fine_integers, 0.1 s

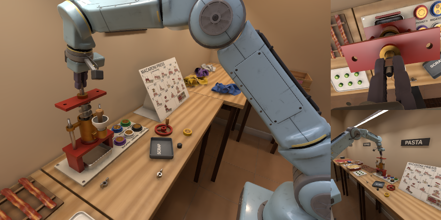R 728 46 316, 26 -1 -96, -1 -100 1, 9. Base. Camera 266 385 528, 38 -79 -48, -88 -46 7
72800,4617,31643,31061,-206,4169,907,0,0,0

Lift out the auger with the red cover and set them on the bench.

72667,4975,34310,31045,-195,4250,0,0,-7,0
